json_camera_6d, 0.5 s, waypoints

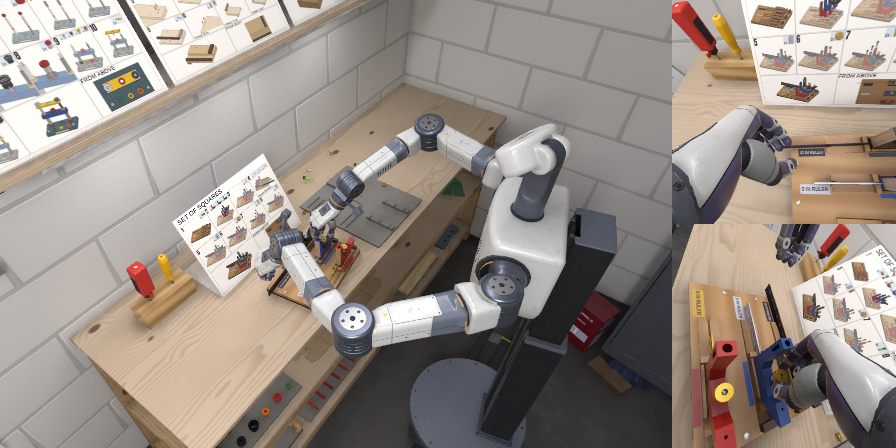R -43 52 1613, 0 72 70, -92 28 -28, 8, tips 14 31 124, 15 63 125, 6 44 73, -10 40 65, -21 39 59. L -178 130 1452, 27 42 86, 96 -10 -25, 18, tips 15 -31 124, 21 -64 125, 4 -63 125, -12 -64 122, -27 -66 110. Base. Camera 1253, -1 -72 -70
{"right": {"position": [-0.043, 0.052, 1.613], "rotation": [0.391, 0.640, -0.662, -0.920, 0.275, -0.277], "gripper": 0.008, "thumb": [0.014, 0.031, 0.124], "index": [0.015, 0.063, 0.125], "middle": [0.006, 0.044, 0.073], "ring": [-0.010, 0.040, 0.065], "little": [-0.021, 0.039, 0.059]}, "left": {"position": [-0.178, 0.130, 1.452], "rotation": [0.017, -0.900, 0.435, 0.962, -0.103, -0.251], "gripper": 0.018, "thumb": [0.015, -0.031, 0.124], "index": [0.021, -0.064, 0.125], "middle": [0.004, -0.063, 0.125], "ring": [-0.012, -0.064, 0.122], "little": [-0.027, -0.066, 0.110]}, "base": [0.000, 0.000, 0.000]}

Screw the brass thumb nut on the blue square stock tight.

{"right": {"position": [-0.044, 0.052, 1.614], "rotation": [-0.294, 0.669, -0.682, -0.956, -0.201, 0.216], "gripper": 0.000, "thumb": [0.015, 0.039, 0.122], "index": [0.016, 0.057, 0.124], "middle": [0.006, 0.044, 0.067], "ring": [-0.010, 0.040, 0.059], "little": [-0.021, 0.040, 0.054]}, "left": {"position": [-0.178, 0.130, 1.452], "rotation": [0.017, -0.900, 0.435, 0.962, -0.103, -0.252], "gripper": 0.018, "thumb": [0.015, -0.031, 0.124], "index": [0.021, -0.064, 0.125], "middle": [0.004, -0.063, 0.125], "ring": [-0.012, -0.064, 0.122], "little": [-0.027, -0.066, 0.110]}, "base": [0.000, 0.000, 0.000]}
